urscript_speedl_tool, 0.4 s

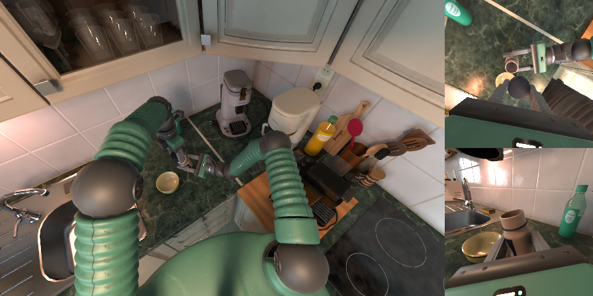R -203 779 472, -93 17 31, 26 -27 93, 52. L -190 630 410, 1 100 1, 75 0 -67, 50. Base. Camera 878, 0 81 58, 100 0 0

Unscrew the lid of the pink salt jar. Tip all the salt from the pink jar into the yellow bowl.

speedl(in_tool([0.045, -0.016, 0.100, 0.08, 0.06, -1.11]), a=5) # right
rq_move(156) # right
speedl(in_tool([-0.008, 0.000, 0.000, 0.00, 0.00, 0.00]), a=5) # left
rq_move(162) # left
set_base([0.000, 0.000, 0.000])
